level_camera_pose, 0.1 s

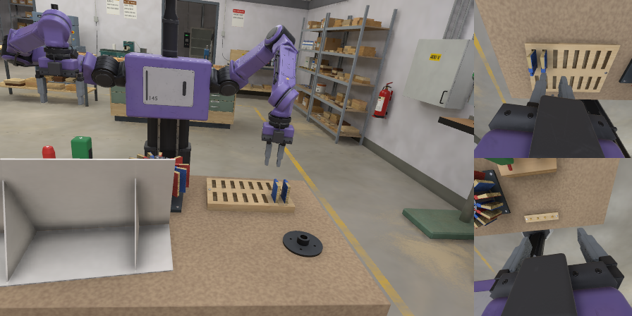R -522 226 952, 0 100 0, -98 0 -19, 94. L 153 352 922, -1 100 1, -100 -1 6, 27. Base. Camera 515, 4 36 93, 99 -10 0
R370556488500600500402500481094 L538588481499600501400499506027 B500500500

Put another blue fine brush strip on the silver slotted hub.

R369556488 L545601480500600501401500490027
